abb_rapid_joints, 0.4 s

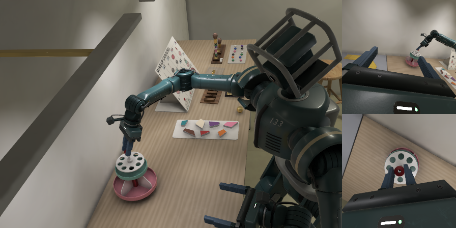R joints 84 45 -75 84 -105 81 26, 601 -254 223, 36 8 -93, 21 -98 0, 27. L joints 11 35 33 135 -92 72 -13, 410 262 394, 75 -66 -7, -66 -75 0, 110. Torso joints 409. Base. Camera 619 872 1171, -16 -79 -59, -95 28 -12
T_ROB_R: MoveAbsJ [84.1,45.2,-74.9,84.1,-104.6,81.0,25.8], vmax, fine, tool0;
T_ROB_R: g_MoveTo 26.6;
T_ROB_L: MoveAbsJ [11.1,34.6,32.6,135.5,-92.0,71.5,-13.0], vmax, fine, tool0;
T_ROB_L: g_MoveTo 110.0;
Set_torso [408.8];
Set_base [0.0,0.0,0.0];

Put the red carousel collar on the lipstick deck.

T_ROB_R: MoveAbsJ [82.3,45.4,-75.5,84.4,-105.7,79.1,26.1], vmax, fine, tool0;
T_ROB_R: g_MoveTo 1.0;
